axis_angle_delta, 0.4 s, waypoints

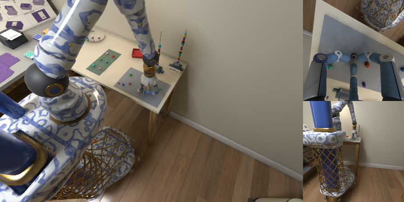R 393 -186 799, 0 0 -100, 8 100 0, 20, tips 0 -18 132, 16 9 132, -15 9 132. Base. Camera -61 -405 1479, 50 21 -84, 47 -88 6

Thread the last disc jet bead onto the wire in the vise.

position: -0.1 0.0 -1.7; gripper: 2.0; thumb: 0.0 0.0 0.0; index: 0.0 0.0 0.0; middle: 0.0 0.0 0.0
base: 0.0 0.0 0.0
